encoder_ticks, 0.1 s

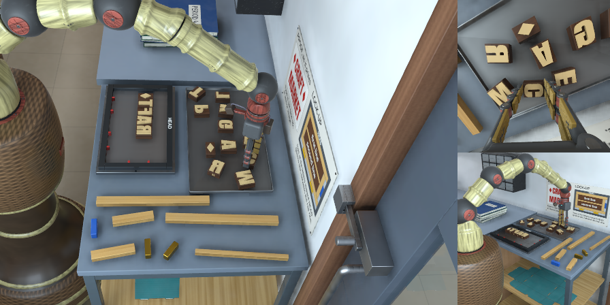R joints 7 50 17 57 0 56 14, 792 -97 37, 0 -1 -100, 36 93 0, 49. Torso joints 250. Base. Camera 573 -1047 1197, 10 63 -77, 99 -5 9
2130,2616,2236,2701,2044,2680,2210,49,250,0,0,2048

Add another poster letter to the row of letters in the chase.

2131,2616,2235,2700,2045,2682,2210,40,250,0,0,2048
